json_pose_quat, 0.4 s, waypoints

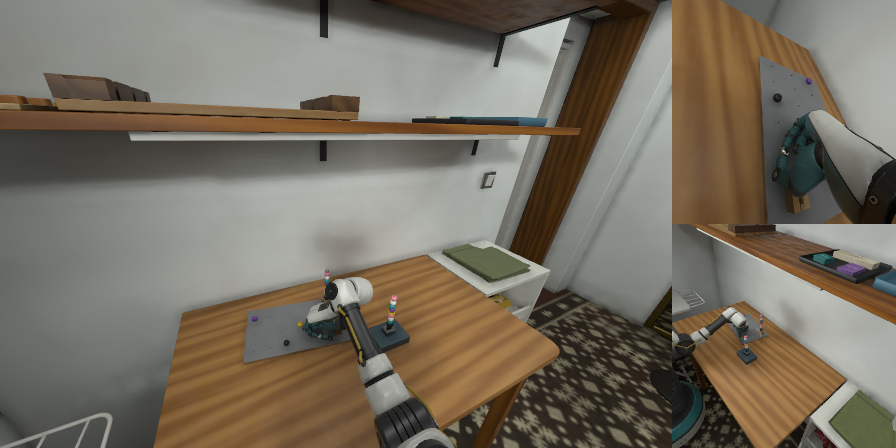R 591 -266 6, 0 0 -100, 68 73 0, 4, tips 18 31 106, 19 57 107, 6 44 72, -10 40 65, -21 39 58. Base. Camera 106 -48 628, 80 -44 -40, -47 -88 3
{"arm": {"position": [0.591, -0.266, 0.006], "rotation": [0.001, -0.367, -0.930, 0.000], "gripper": 0.004, "thumb": [0.018, 0.031, 0.106], "index": [0.019, 0.057, 0.107], "middle": [0.006, 0.044, 0.072], "ring": [-0.010, 0.040, 0.065], "little": [-0.021, 0.039, 0.058]}, "base": [0.000, 0.000, 0.000]}

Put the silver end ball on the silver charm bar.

{"arm": {"position": [0.591, -0.266, 0.048], "rotation": [0.000, -0.367, -0.930, 0.000], "gripper": 0.000, "thumb": [0.017, 0.033, 0.105], "index": [0.019, 0.053, 0.106], "middle": [0.006, 0.044, 0.068], "ring": [-0.010, 0.040, 0.061], "little": [-0.020, 0.040, 0.055]}}
